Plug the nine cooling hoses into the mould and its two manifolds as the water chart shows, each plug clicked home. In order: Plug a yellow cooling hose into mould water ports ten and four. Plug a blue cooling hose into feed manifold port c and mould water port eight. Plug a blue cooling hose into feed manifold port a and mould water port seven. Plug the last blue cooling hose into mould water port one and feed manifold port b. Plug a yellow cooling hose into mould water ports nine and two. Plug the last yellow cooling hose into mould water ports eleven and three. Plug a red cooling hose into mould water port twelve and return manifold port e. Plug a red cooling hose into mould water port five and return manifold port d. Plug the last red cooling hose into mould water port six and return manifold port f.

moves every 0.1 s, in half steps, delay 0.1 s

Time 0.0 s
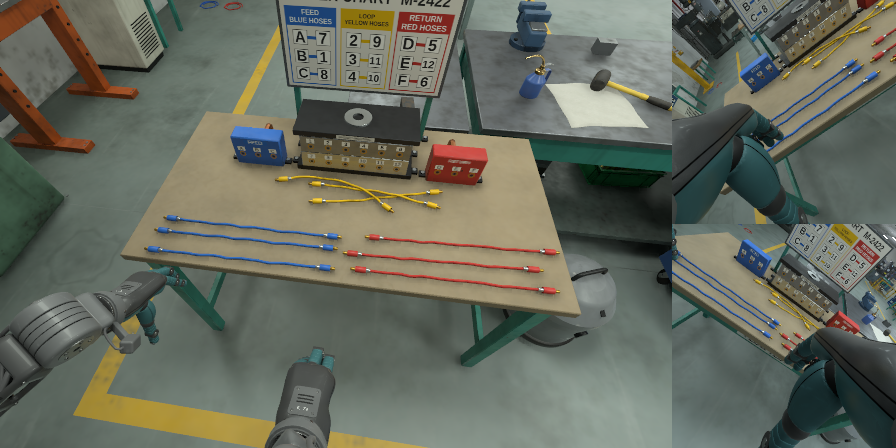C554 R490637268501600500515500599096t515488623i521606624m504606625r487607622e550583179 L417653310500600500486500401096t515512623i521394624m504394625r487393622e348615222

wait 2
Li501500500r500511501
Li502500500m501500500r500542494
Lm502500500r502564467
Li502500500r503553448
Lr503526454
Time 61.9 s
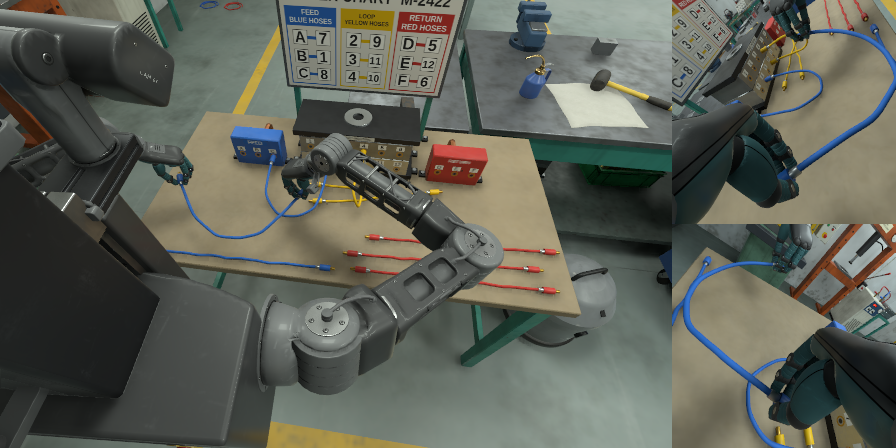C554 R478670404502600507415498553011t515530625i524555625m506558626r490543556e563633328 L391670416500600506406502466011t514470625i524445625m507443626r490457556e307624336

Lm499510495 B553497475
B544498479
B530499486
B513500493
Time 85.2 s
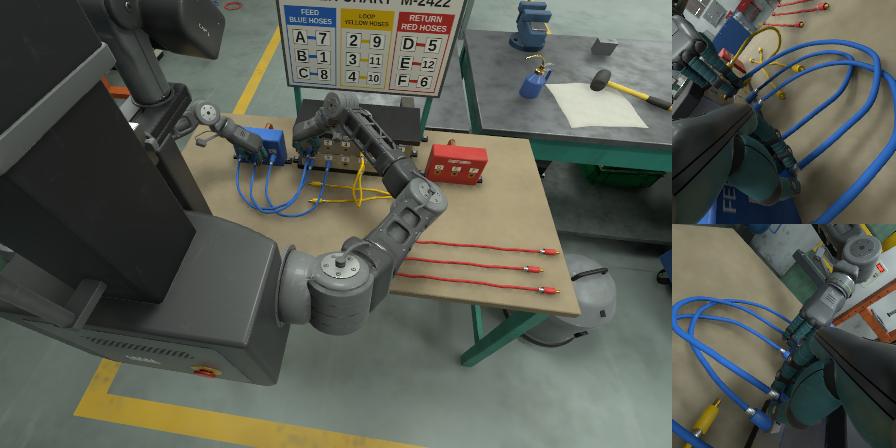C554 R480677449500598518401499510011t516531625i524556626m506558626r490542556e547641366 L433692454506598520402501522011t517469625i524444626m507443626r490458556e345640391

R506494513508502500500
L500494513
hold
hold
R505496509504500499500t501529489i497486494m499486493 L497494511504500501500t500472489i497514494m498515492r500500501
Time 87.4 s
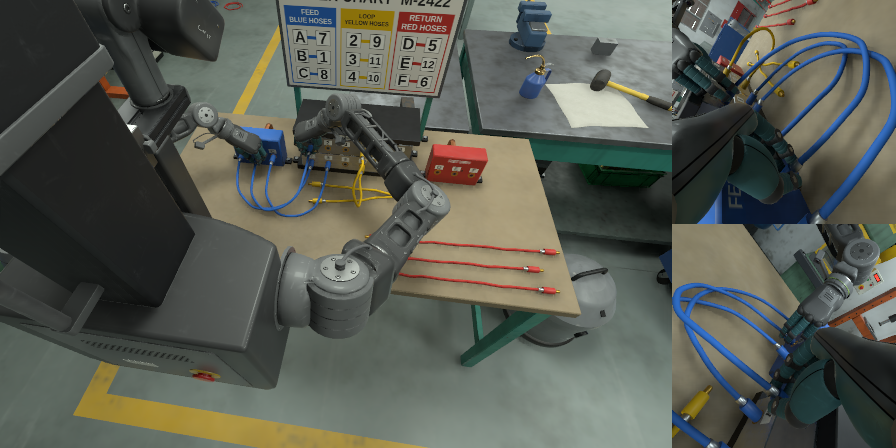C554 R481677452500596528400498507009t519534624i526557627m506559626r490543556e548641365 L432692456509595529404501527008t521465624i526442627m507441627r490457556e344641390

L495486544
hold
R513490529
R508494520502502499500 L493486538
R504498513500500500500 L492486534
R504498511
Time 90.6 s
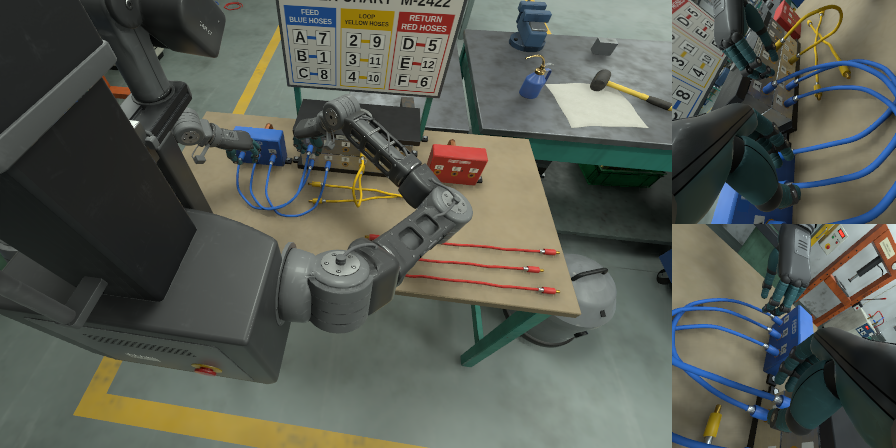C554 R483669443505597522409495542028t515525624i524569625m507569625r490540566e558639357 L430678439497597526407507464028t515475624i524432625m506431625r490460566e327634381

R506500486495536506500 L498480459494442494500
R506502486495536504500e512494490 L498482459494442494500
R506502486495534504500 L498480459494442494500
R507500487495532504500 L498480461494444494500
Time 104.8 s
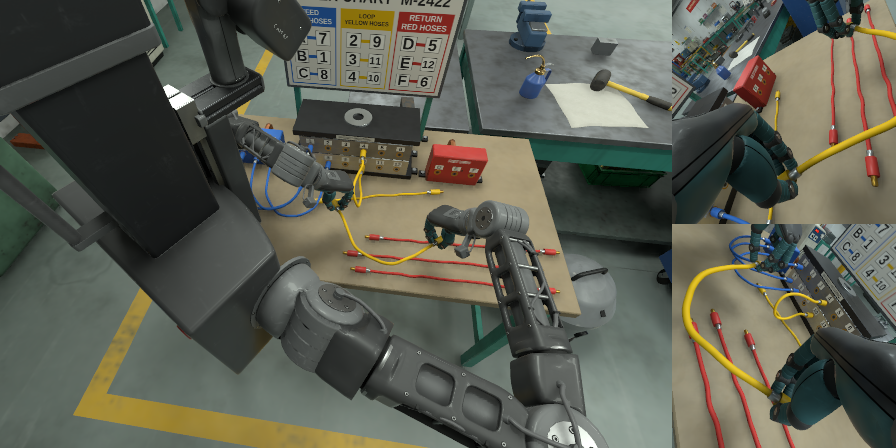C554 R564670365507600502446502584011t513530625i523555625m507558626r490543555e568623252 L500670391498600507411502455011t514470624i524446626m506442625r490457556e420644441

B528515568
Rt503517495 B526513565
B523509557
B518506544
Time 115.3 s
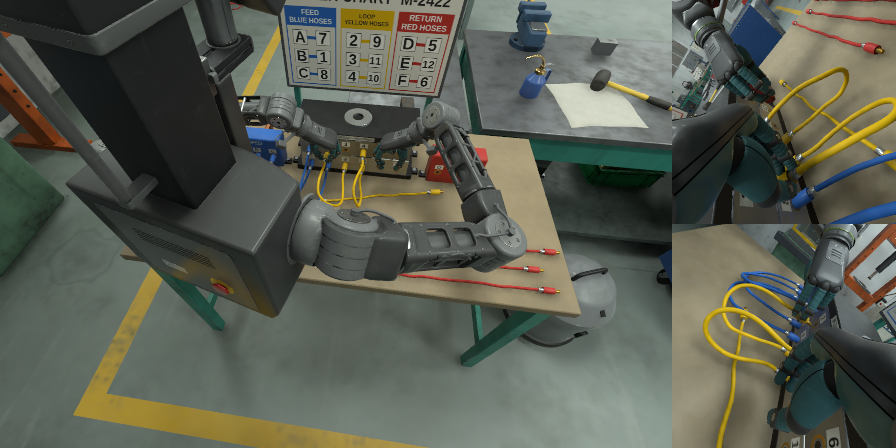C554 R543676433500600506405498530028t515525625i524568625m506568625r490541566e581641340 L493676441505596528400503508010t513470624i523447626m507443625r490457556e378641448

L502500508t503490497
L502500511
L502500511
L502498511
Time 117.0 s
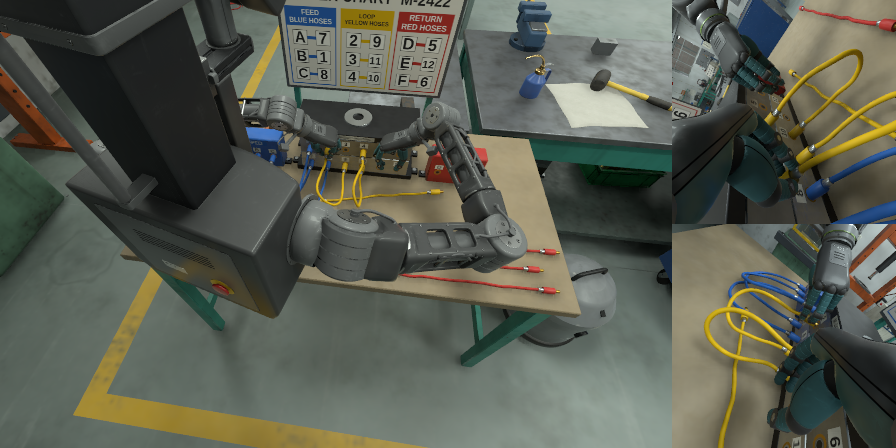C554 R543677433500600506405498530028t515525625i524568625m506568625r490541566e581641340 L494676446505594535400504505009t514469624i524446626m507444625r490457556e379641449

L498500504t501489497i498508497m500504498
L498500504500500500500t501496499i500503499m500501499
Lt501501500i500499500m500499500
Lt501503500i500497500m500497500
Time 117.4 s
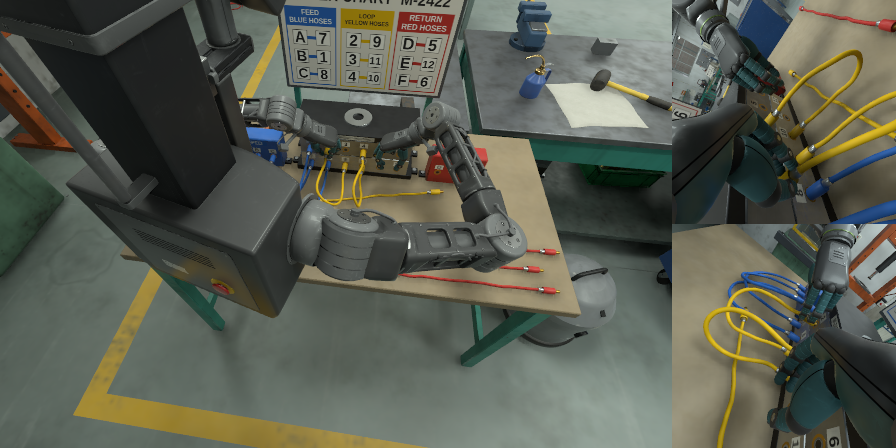C554 R543676433500600506405498530028t515525625i524568625m506568625r490541566e581641340 L493676446506594535400504505010t514469624i524446626m507443625r490457556e378641449

L499502503t500505500i500495500m500495500
Lt501510500i500484499m500488500r500502504
Lt501507500i500482498m500491500r500501505
Lt501501500i499490498r500500507
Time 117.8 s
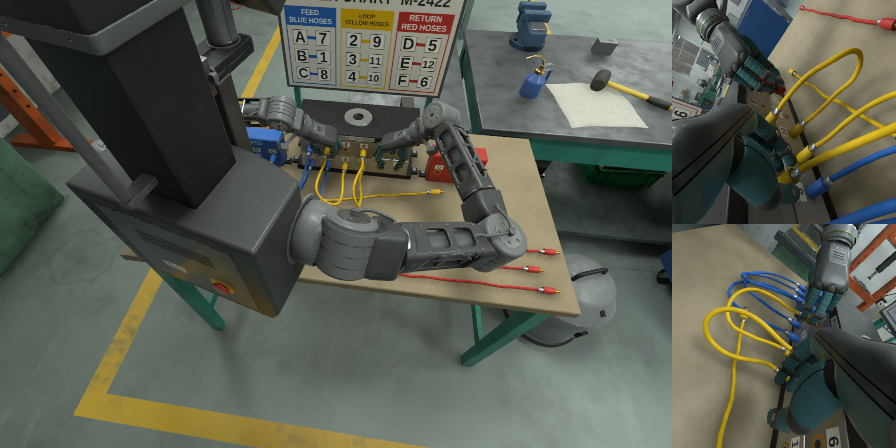C554 R543676433500600506405498530028t515525625i524568625m506568625r490541566e581641340 L493676446505594535400504505026t514476624i524436626m507435625r490458557e378641448

Li499499499r500501506
Lt500497500r500501505
L500500500498502501500i500503501
L499504503484514505500i500501501
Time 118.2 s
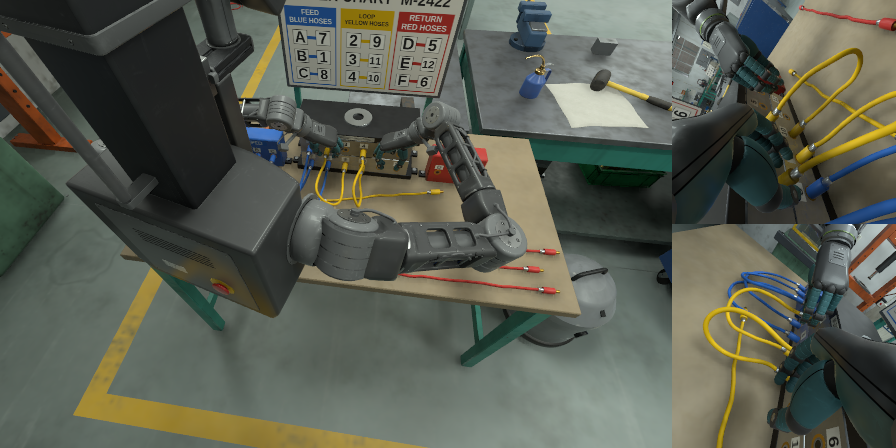C554 R543676433500600506405498530028t515525625i524568625m506568625r490541566e581641340 L493676446505594535400504505029t515475624i523431625m507432625r490459565e378641448

L500508504472524508500
L500504504477520505500r500501501
Lt500496500i500506500m499504500
hold
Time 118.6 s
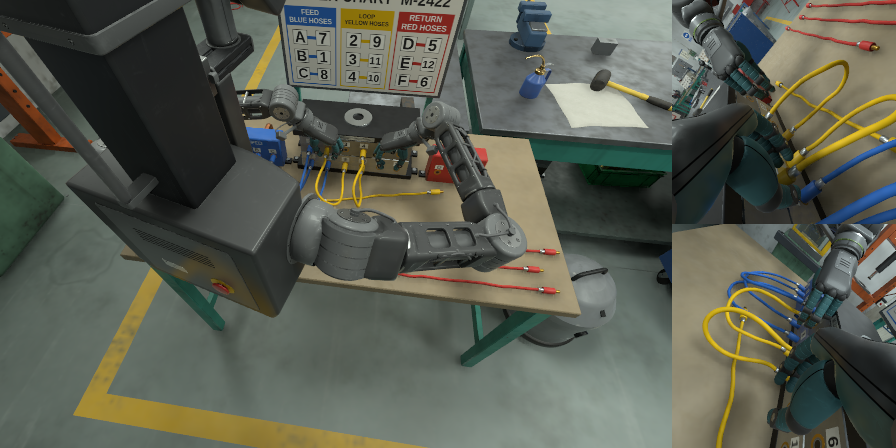C554 R543676433500600507405498530028t515525625i524568625m506568625r490541566e581641340 L493677446505598521402502518028t515475624i524432626m507432625r490460566e378639449

Lt500496500i500506499m500504500
Lt500496500i500506499m500504500
Lt500501500i500505500m500504500
Lm500504500
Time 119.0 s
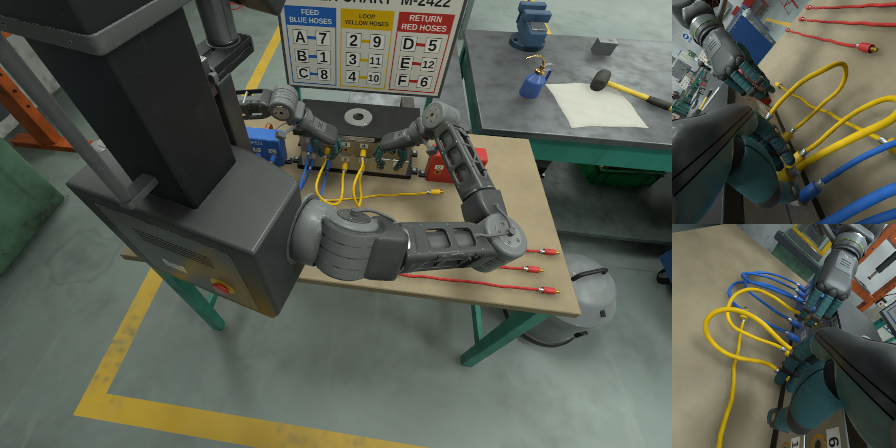C554 R543676433500600506405498530028t515525625i524568625m506568625r490541566e581641340 L493677446505598521402502518018t515471624i524440625m506437625r490460566e378639449

Li500504500m500504500
Li500505500m500504500
Li500505500m500504500
Li500505500m500499500
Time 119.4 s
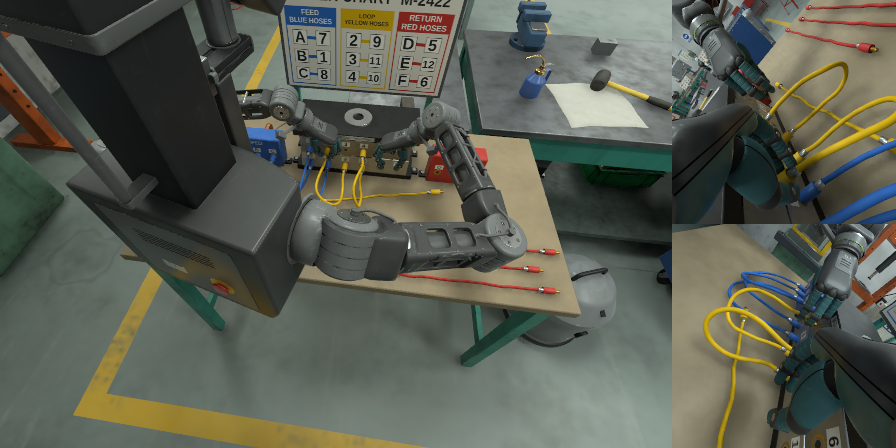C554 R543676433500600506405498530028t515525625i524568625m506568625r490541566e581641340 L493677446505598521402502518015t515473624i524444626m506441625r490460566e378639449

Lt500496499i500501499m500501499
Lt501491498i499503498m500503498r500499498
Lt501490498r500500497
Li499504499m500504499
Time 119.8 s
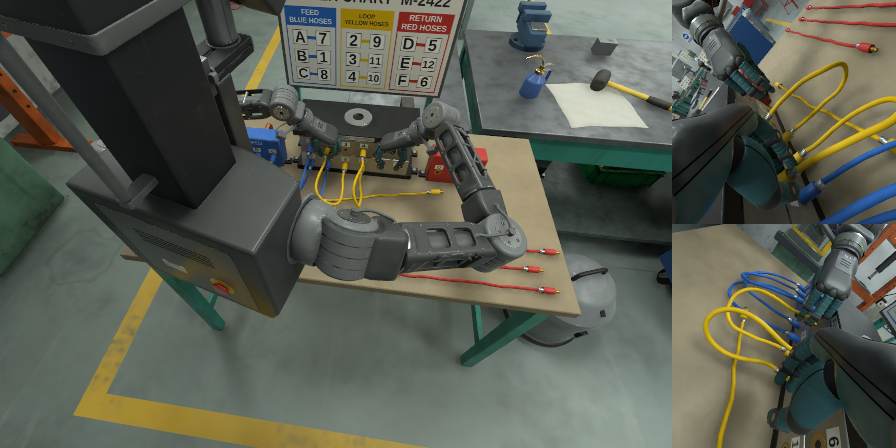C554 R543676433500600506405498530028t515525625i524568625m506568625r490541566e581641340 L493677446505598521402502518013t515471624i524446625m506442625r490460565e378639449

Lt501491498i499505498r500500497
Lm499505498r500500497
Lt501490498i498506498
Lt501487497i498507498m499507498r500500497
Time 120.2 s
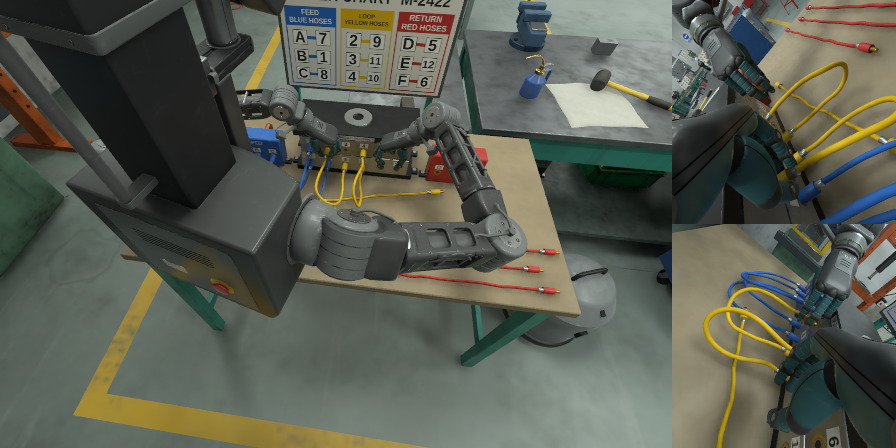C554 R543676433500600506405498530028t515525625i524568625m506568625r490541566e581641340 L493677446505598521402502518012t515471624i524446625m506442625r490460561e378639449

L499498505503500501500t502476492i497512495m500512495
L497496511506500499500t504466486i496517492m499516492r500499497
Lt504464484i496518491m499518490
L497498514504500500500t505461481i497521489m499520488r500499498
L496496524t507458478i499525487m501522487r500499498
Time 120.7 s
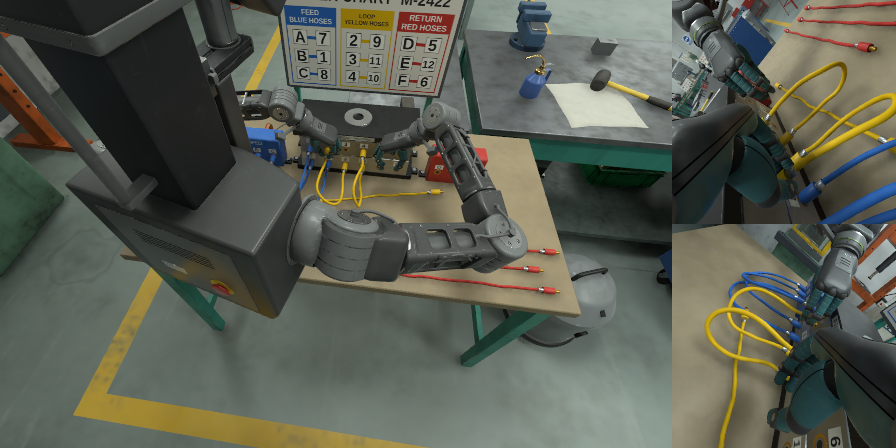C554 R543677433500600506405498530028t515525625i524568625m506568625r490541566e581641340 L493677445506597522402502518010t513469624i519445625m504442625r490459558e378639449

L493496527503500501500t507455475m501523487
L495498526i495525488r500499499
L497498525r500499499
hold
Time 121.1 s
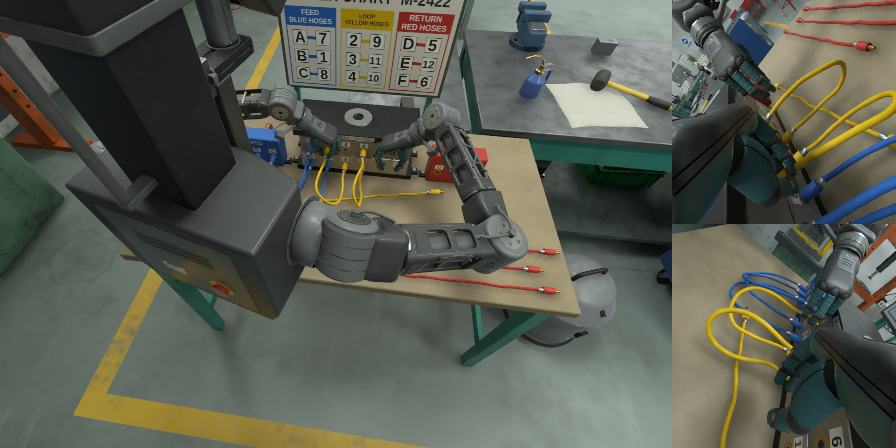C554 R543677432500600506405498530028t515525625i524568625m506568625r490541566e581641340 L493677446506597522402502520009t516468624i524445626m506442626r490458556e377639449

Lt505455474i493528486m498526485
hold
L497498525504498500500
L496498528507498500500
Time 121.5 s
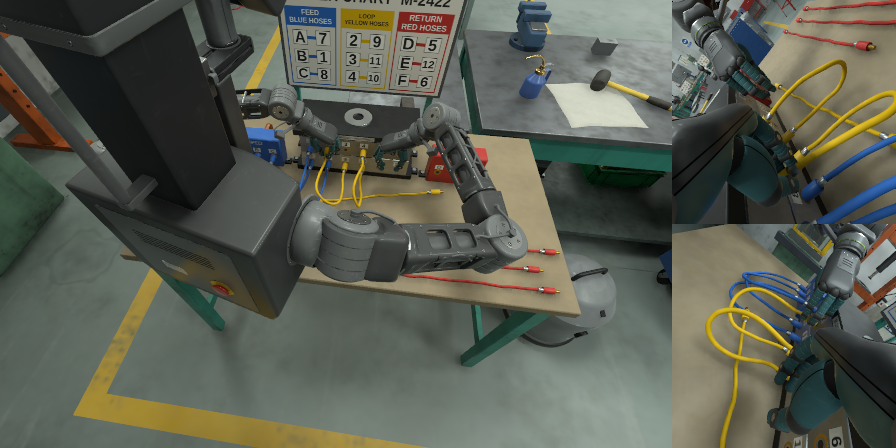C554 R543677432500600506405498530028t515525625i524568625m506568625r490541566e581641340 L493677447506597523402502520009t517467624i524445627m507442626r490457555e377639449

L495498534509498499500
L493496539509496499500
L492496540509496499500
L491498536508496502500
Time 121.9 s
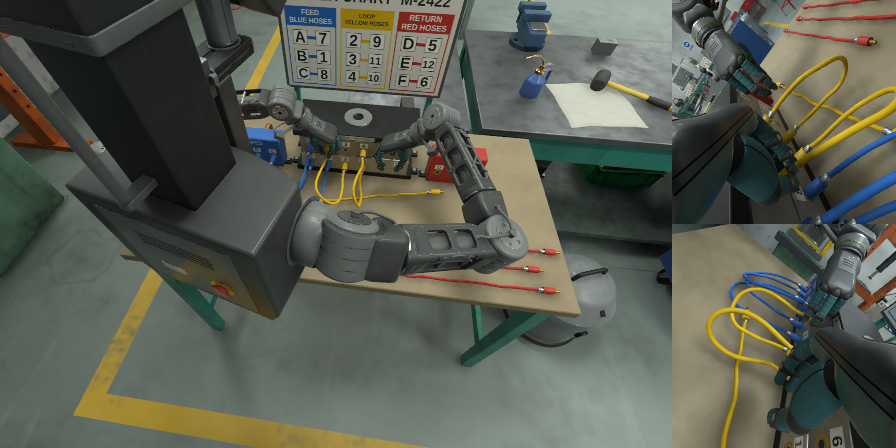C554 R544677432500600506405498530028t515525625i524568625m506568625r490541566e581641340 L493677448508596525402502521009t517466624i525444627m507441626r490457555e377639449

hold
L492498537505496501500t505456474i491530485m497528484
hold
hold
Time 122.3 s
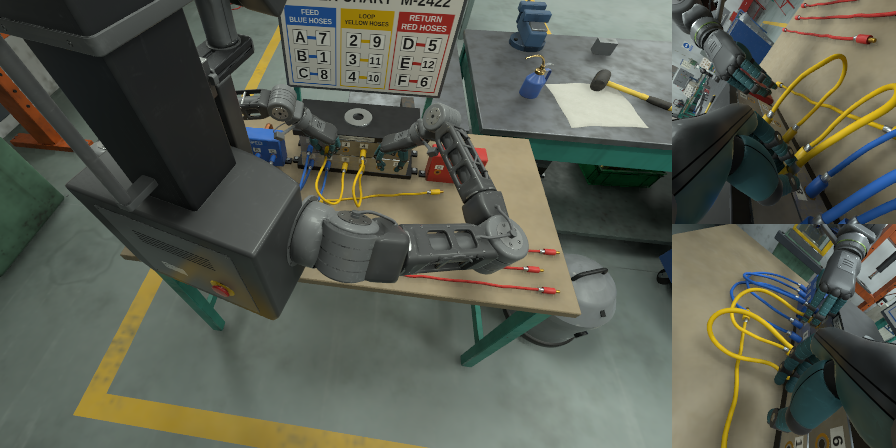C554 R544677432500600506405498530028t515525625i524568625m506568625r490541566e581641340 L493677448508596527402502521009t518466624i526443627m507441627r490457555e376639449

L494500518503498501500
L496500505500498500500t503456475i490528487m497526485e498496501
Re503490498 L497500502t501466484i493521491m498520489r500501503
Lt498490496i497503497m499504496r500501505
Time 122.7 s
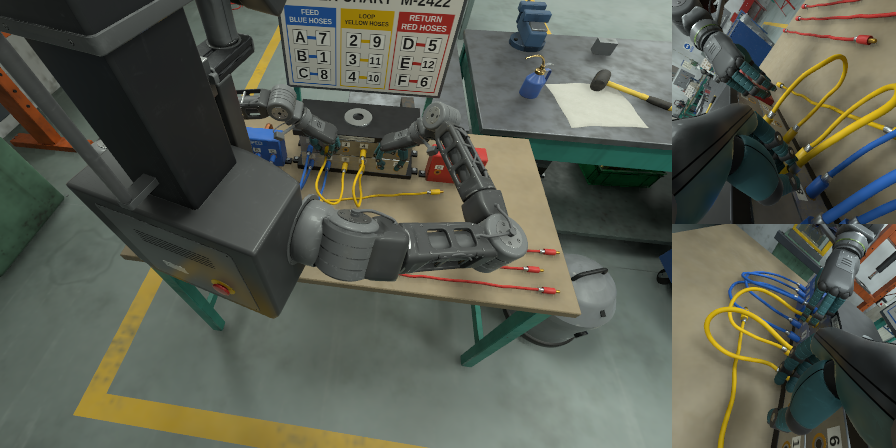C554 R543676433500600506404498530028t515525625i524568625m506568625r490541566e581641340 L493676448508596526402502521009t518466624i526444627m507441627r490457555e376639449

Lt498507500i500489499m501492498r500502510
Lt499509501i501490498m503490499
L499498505500500500500t499511501i500488498m502491499
Lt499506500m501496500r500500502
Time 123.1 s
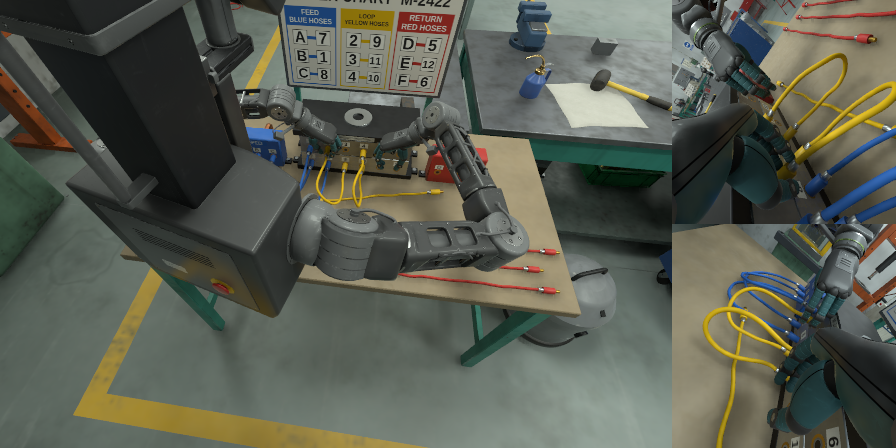C554 R543676433500600507405498530028t515525625i524568625m506568625r490541566e582640340 L492677448508596527402502520023t515472624i524434626m506433625r490460565e376638449

Lt500502500i500498500m501500500
L500496500t500499500r500500501
R495496499500506500500 L494474487500494500500
R491494496500512500500 L491454473499486498500i500502500
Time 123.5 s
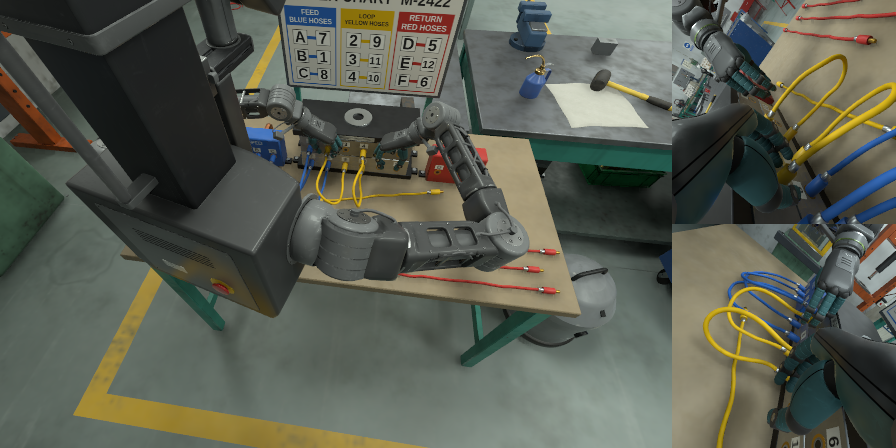C554 R543676433500600506405498530028t515525625i524568625m506568625r490541566e582640340 L492676448508596526402502520029t515475624i524430625m507431625r490460566e376638449

R488492496500516500500 L486460473496470498500i500501500
R485492495500518500500 L482484483495456496500
R482492494500522500500 L482496490495450496500
R480490494500524500500 L483500492495448496500
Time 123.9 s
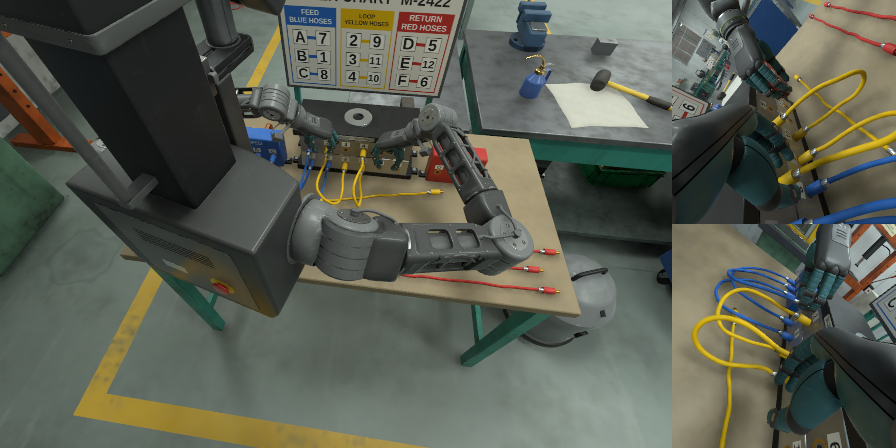C554 R541675432501600506409499542028t515525625i524568625m506568625r490541566e582639337 L489669443504597526400505496028t515475624i524432625m507432625r490460566e375637449

R480490494500524500500 L485500490495448496500
R481490493500524500500 L485500490495448496500
R480490494501524502500 L483500492495448496500
R480488494503524501500 L483502492495446496500
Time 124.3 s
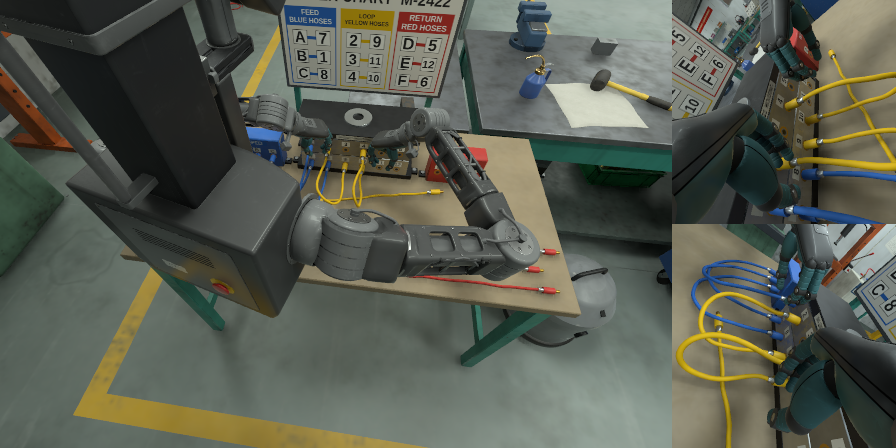C554 R536673431502600506418499557028t515525625i524568625m506568625r490541566e583637334 L485669442498597522409507459028t515475624i524432625m507432625r490460566e378640449

R481490495500524500500 L483502492495448496500e533508501
R482490494500524500500 L483502492496448498500
R484490496500522500500 L481500493496448498500
R485492495500518500500 L483500492495450496500
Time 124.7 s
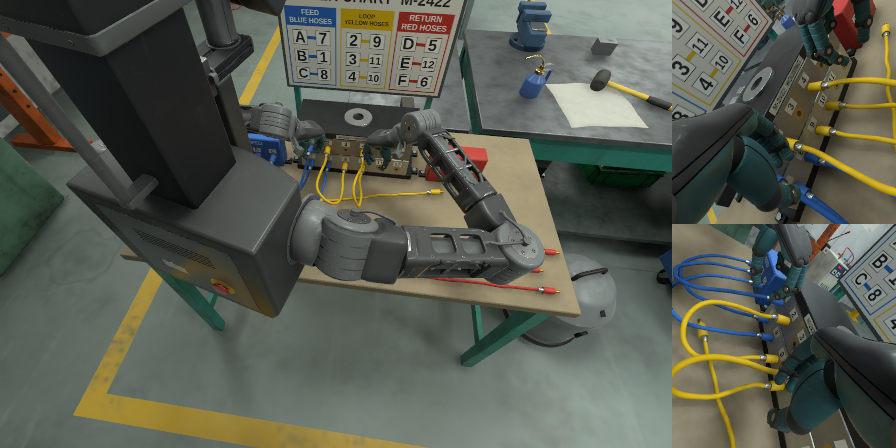C554 R532670430503600506429498571028t515525625i524568625m506568625r490541566e584636331 L481669440493598517432508427028t515475624i524432625m507432625r490460566e384643449

R488494496500514500500 L484500493496456498500
R489494497500512500500 L488500496497466499500e526496501
R495496499500508500500 L495500499499480498500e514488503
L498500501
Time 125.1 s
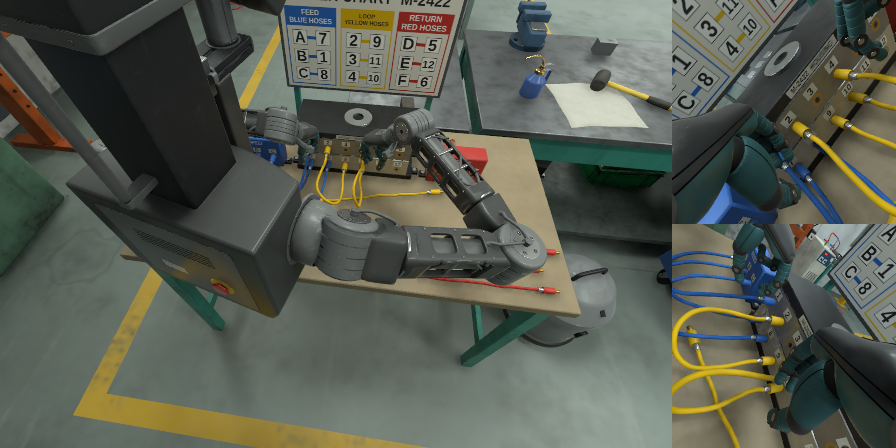C554 R530669429504600506437498578028t515525625i524568625m506568625r490541566e584635330 L479669438491599512456507411028t515475624i524432625m507432625r490460566e390645448

hold
hold
R500500500 B499500499
B495499491
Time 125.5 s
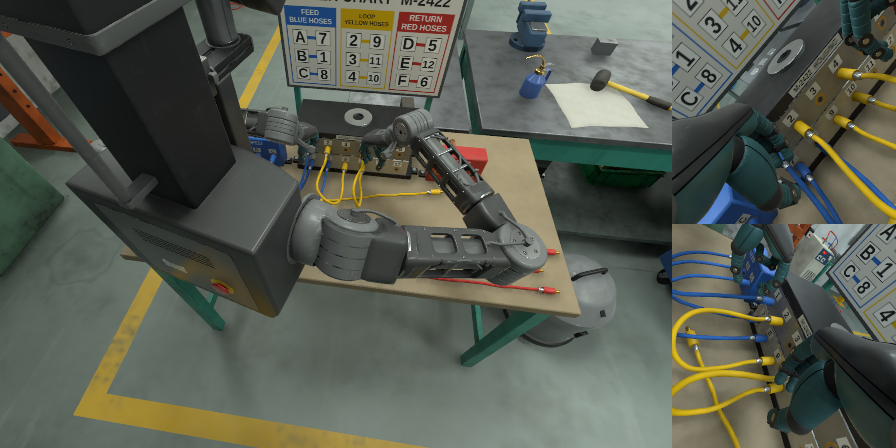C554 R530669429504600506438498578028t515525625i524568625m506568625r490541566e584635330 L478669438492599512457508410028t515475624i524432625m507432625r490460566e391644448

B487497476
B478494458
B470491444
B465489435
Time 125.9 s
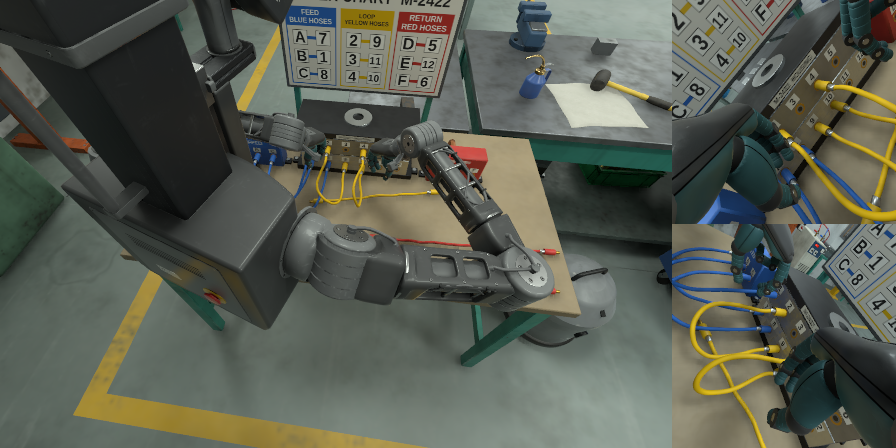C554 R536669415505600505444498583028t515525625i524568625m506568625r490541566e583635316 L486669429493599513450508414028t515475624i524432625m507432625r490460566e397644447

B464487431
B467486432
B472486439
B478487451
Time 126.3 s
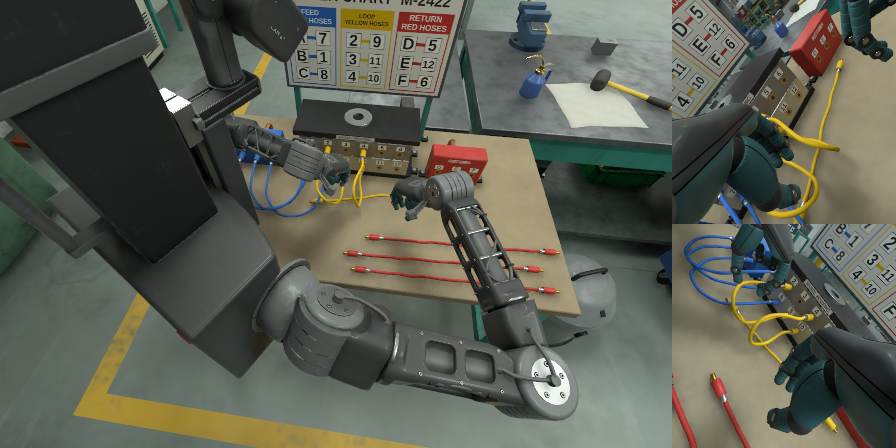C554 R548669379506600504462498592028t515525625i524568625m506568625r490541566e574635274 L502670402495599514434507426028t515475624i524432625m507432625r490460566e418644438

B485491466
B493496484
hold
hold
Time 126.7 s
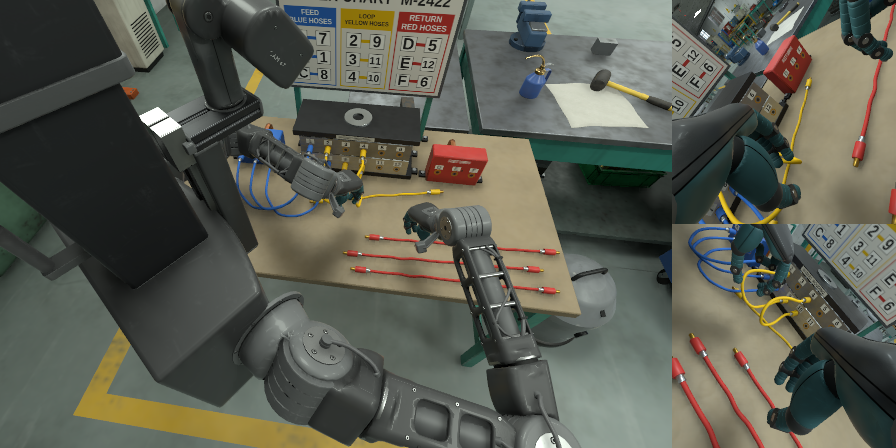C554 R552669363506600504470498595028t515525625i524568625m506568625r490541566e567635252 L508670390496599514427507432028t515475624i524432625m507432625r490460566e430644432

hold
hold
hold
hold
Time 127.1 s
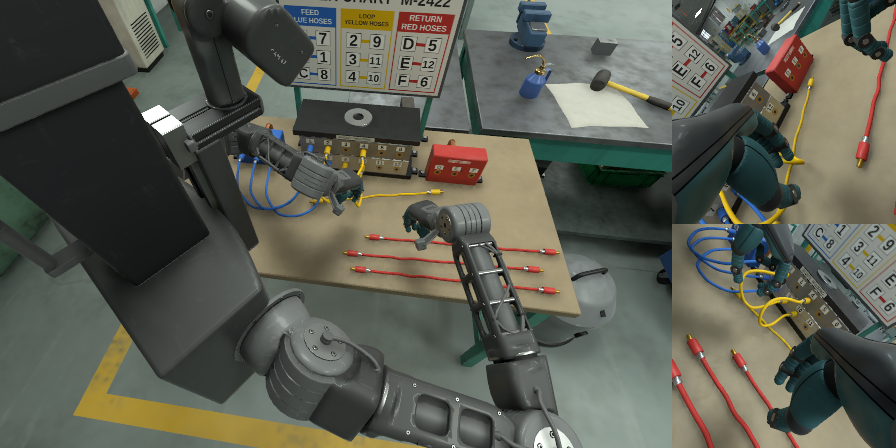C554 R552669364506600504470498595028t515525625i524568625m506568625r490541566e568635252 L508669391496599514428507431028t515475624i524432625m507432625r490460566e429644432

hold
hold
R516506532500504500500 L503500512498492499500e499488504
R532512567500508500500 L508500526498482499500e503472510
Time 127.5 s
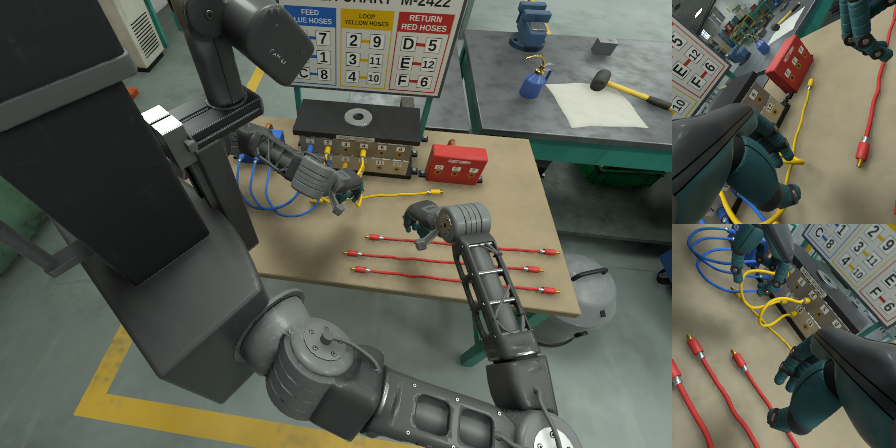C554 R553669365506600504470498595028t515525625i524568625m506568625r490541566e568635252 L508670391496599514428507431028t515475624i524432625m507432625r490460566e429644432

R543516599500512500500 L513498543497474500500e504466511
R547520609500514500500 L515498549496470499500e505462509
R550522612501514498500 L515500549496468499500e504466508
R552522613501514498500 L515500549497466498500e509466505
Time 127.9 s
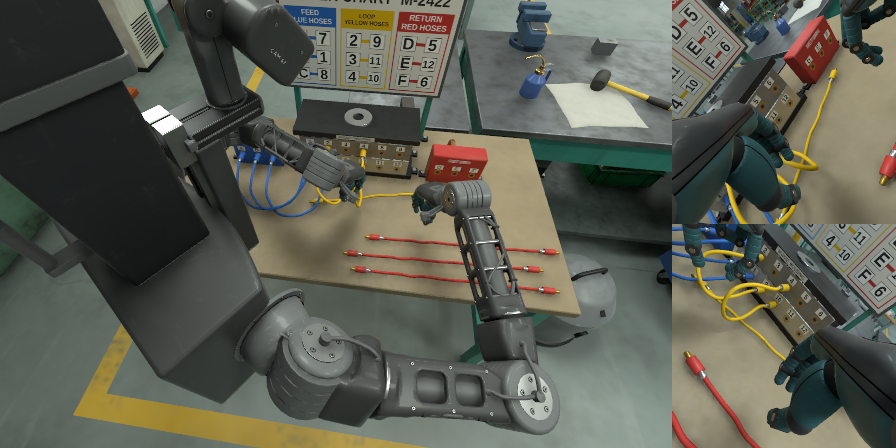C554 R562673385505600503478498598028t515525625i524568625m506568625r490541566e569641270 L510669400495599511443506418028t515475624i524432625m507432625r490460566e430637434

R553520614501514498500 L515500549497466498500e510468503
R553520614501514498500 L515500552496466499500e506468505
R552520613501514498500 L515500549496468499500e508468503
R549520611501514498500 L513498545497470498500e509468502
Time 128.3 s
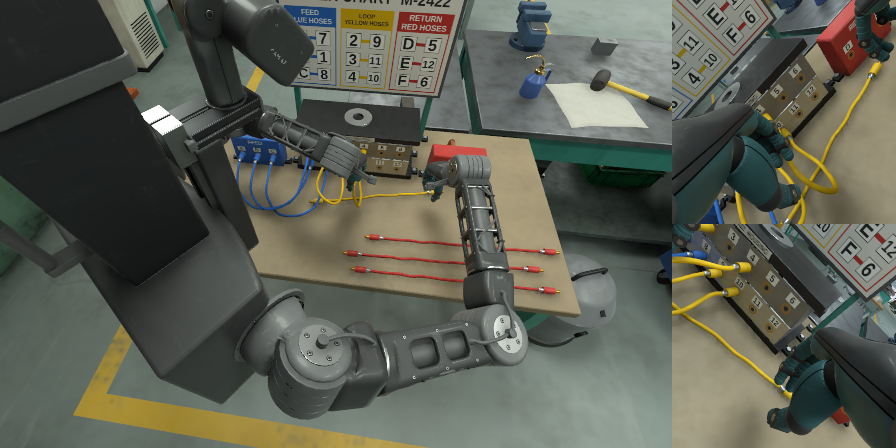C554 R573678409505600502488499599028t515525625i524568625m506568625r490541566e567643293 L513670411493600507465504406028t515475624i524432625m507432625r490460566e432631435

R544518597501514498500 L511500539498476499500e506472502
R534514577502510497500 L508500529498480499500e508480499
R520508543502506497500 L505500514
R509504515 L502500504
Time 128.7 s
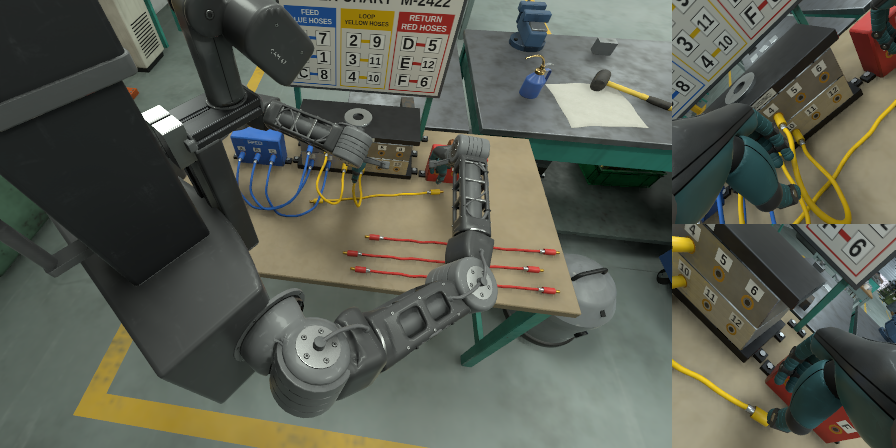C554 R581681427506600502496498600028t515525625i524568625m506568625r490541566e559640315 L515670418493600504481503402028t515475624i524432625m507432625r490460566e433625435

L501500498500500500500
hold
R501506498 L500500500
R503544500
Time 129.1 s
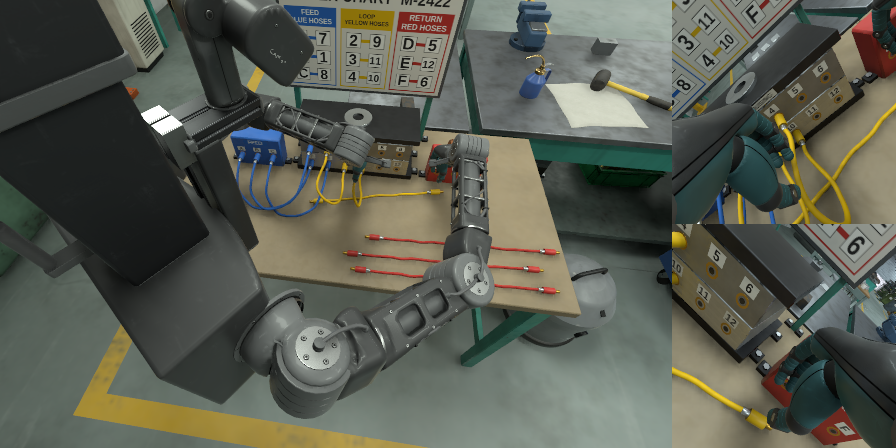C554 R582681428507600502497498600028t515525625i524568625m506568625r490541566e558639317 L516670418493600504482503402028t515475624i524432625m507432625r490460566e434625435

R503584500500498500500
R500594500
R499578502500498500500
R501554498
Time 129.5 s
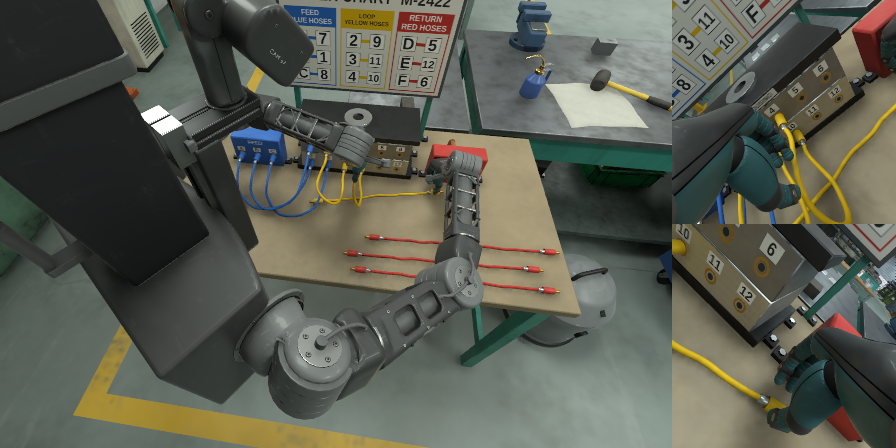C554 R582697428506600502496498600028t515525625i524568625m506568625r490541566e555645318 L515670418493600504482503402028t515475624i524432625m507432625r490460566e434625435

R500536497
R500518497
R498514496497500500500
Rt500505500i500496500m500496500
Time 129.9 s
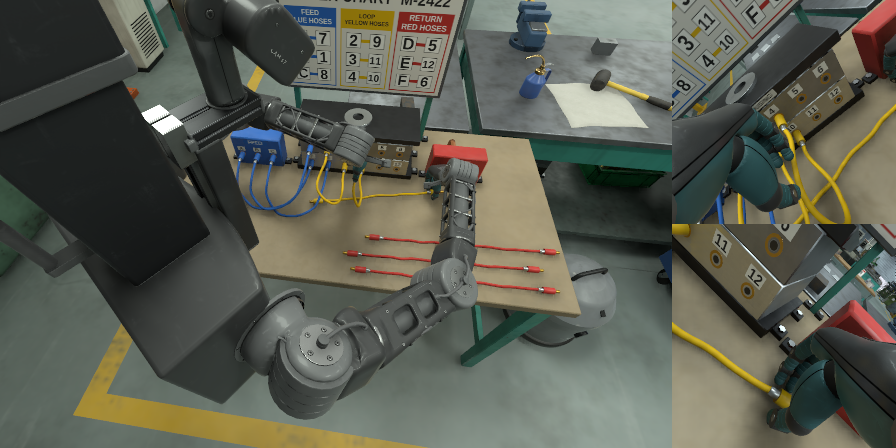C554 R582702428507600502495498600028t515525625i524568625m506568625r490541566e553647318 L516670418493600504482503402028t515475624i524432625m507432625r490460566e434625435

R498514496t500505500
Ri500496500m500496500
Rt500506499i500496500m500496500 L498500499
Rt500506499i500496500m500496500
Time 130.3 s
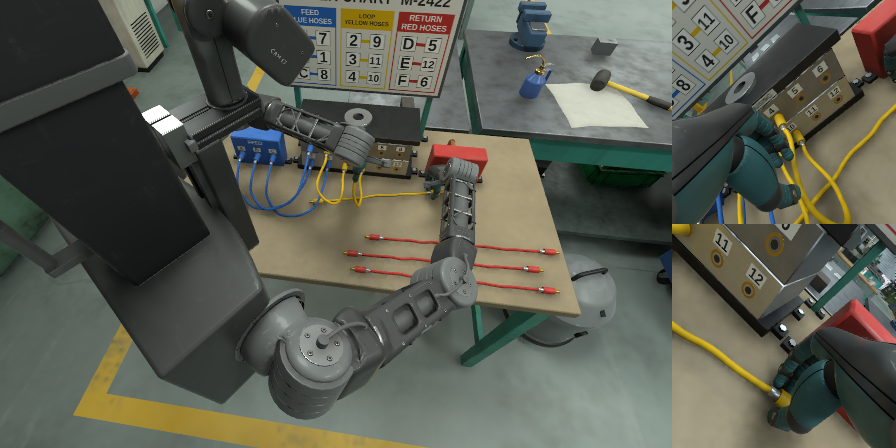C554 R582702427507600501495499600023t515526625i524564625m506564625r490541566e553647319 L516670418493600504482503402028t515475624i524432625m507432625r490460566e434625435

Ri500496500m500496500
Rt500506500i500496500m500495500
Rt500506500i500496500m500495500
Rt500506500i500496500m500495500
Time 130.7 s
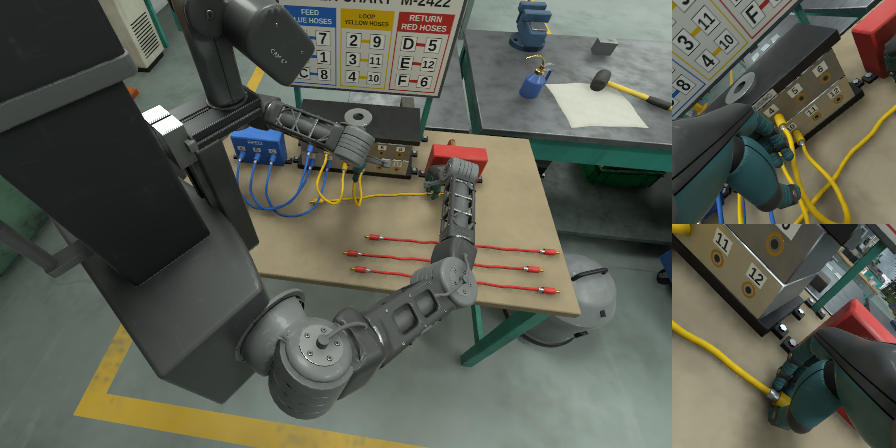C554 R582702427507600501495499600017t515527625i524559625m506559625r490541566e553647319 L516670418493600504482503402028t515475624i524432625m507432625r490460566e434625435

Rt500508499i500496500m501500500
Rt500504499i500495500
Ri500495500
Rt500507498i499499499m500498499
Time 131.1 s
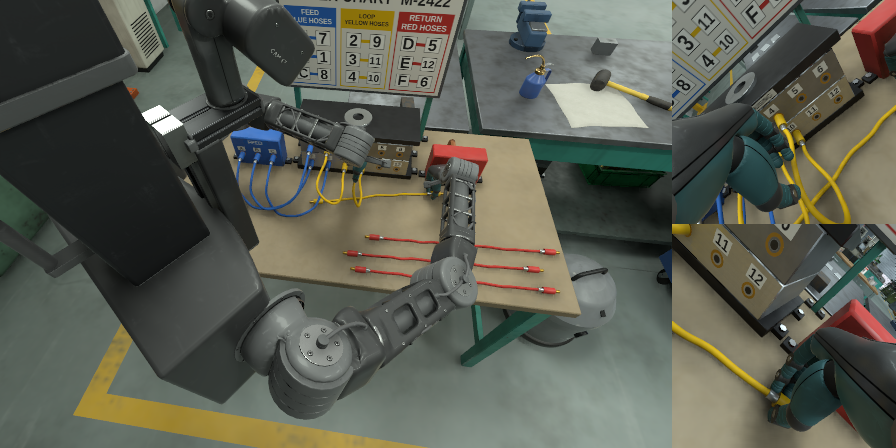C554 R582702427507600501495499600014t515527625i524555626m507558626r490541566e553647319 L516670418493600504482503402028t515475624i524432625m507432625r490460566e434625435

Rt501513497i499498498m499495498r500500498
Rt502519495i498496497m499493497r500500497
Rt502520495i499494498
R508502493503502500500r500500497 L506500502
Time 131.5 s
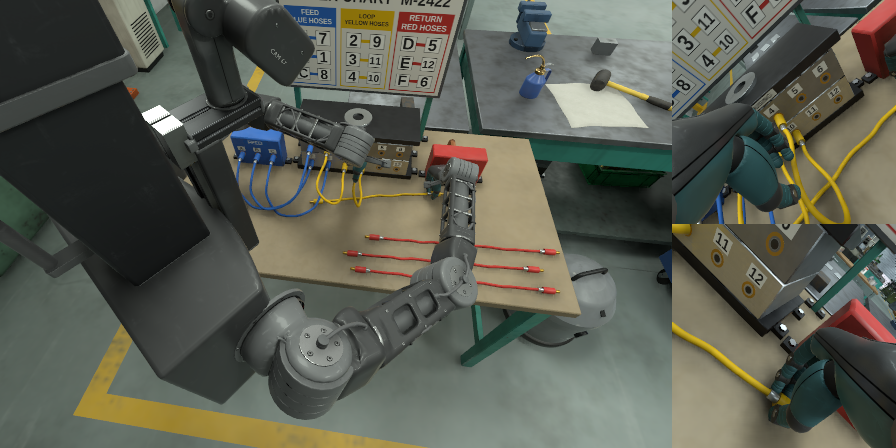C554 R582702427507600501495500600012t515529625i524555625m506557625r490541564e553647319 L516670418493600504482503402028t515475624i524432625m507432625r490460566e434625435

R525482484503504500500m500494497r500500497 L520500503e516476495
R548468471503508500500t501517495i498493497m500492497 L534498501e527460491
R564464463503510500500r500500497 L545496504e534462486
R570478455500510500500 L552496505e537476481
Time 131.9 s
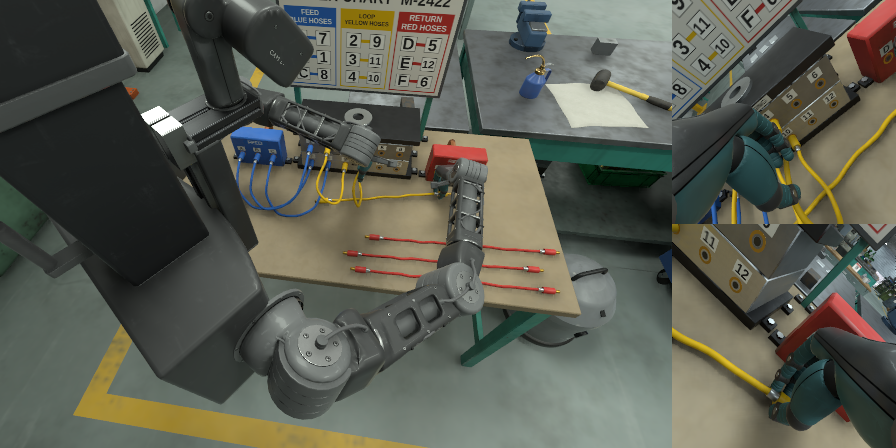C554 R589698423507600502499498600011t515531625i524556625m507558625r490541561e556646316 L521670419493600504482503402028t515475624i524432625m507432625r490460566e437621434

R568488454500510500500m499491496r500501497 L556498506e540486478
R569496452500512500500 L556504506e542496475
R569498453500512500500 L556514506e541502473
R569498453500512500500r500501498 L549524502e538508474
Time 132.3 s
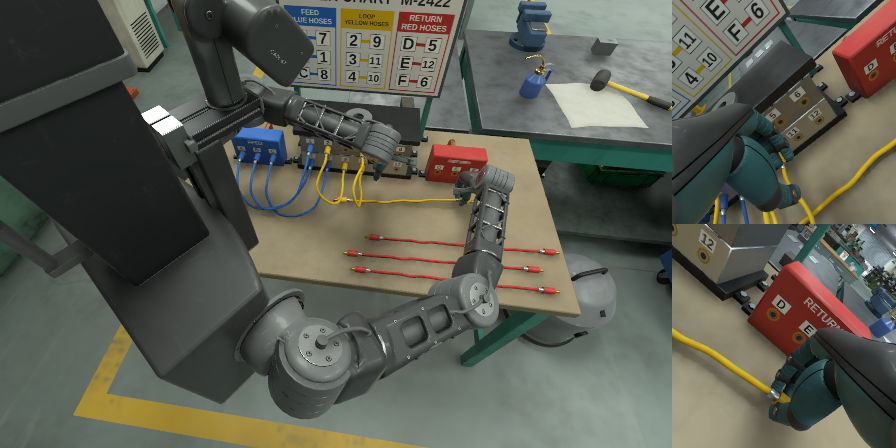C554 R603696413507600501507498600011t515531625i524556625m507558626r490542558e560645309 L532670420492600504482502402028t515475624i524432625m507432625r490460566e446617429

R571500454500512500500 L536540502
R569500452500510500500 L520548503
R569500452500510500500 L506550502
R567500456500510500500 L503542500
